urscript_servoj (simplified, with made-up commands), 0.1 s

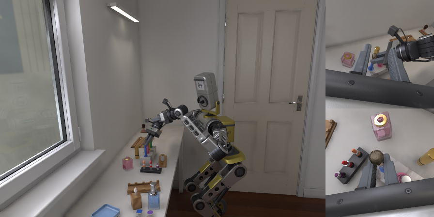R joints 96 -2 -81 77 -119 73 52, 538 150 144, 59 33 -74, 49 -87 0, 14. L joints 78 68 -33 103 -68 68 -12, 468 246 336, 59 -72 -36, -77 -64 0, 32. Torso joints 219. Base. Camera 583 1533 678, -12 -97 -21, -99 13 -3
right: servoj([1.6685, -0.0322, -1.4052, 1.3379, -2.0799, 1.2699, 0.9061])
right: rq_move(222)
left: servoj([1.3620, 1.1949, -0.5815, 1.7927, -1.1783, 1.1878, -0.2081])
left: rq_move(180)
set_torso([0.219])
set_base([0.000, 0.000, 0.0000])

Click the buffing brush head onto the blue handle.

right: servoj([1.6481, -0.0484, -1.4215, 1.3054, -2.0609, 1.2721, 0.8875])
right: rq_move(255)
left: servoj([1.3651, 1.1881, -0.5843, 1.7823, -1.1805, 1.1926, -0.2111])
set_torso([0.217])
set_base([0.000, 0.000, -0.0001])
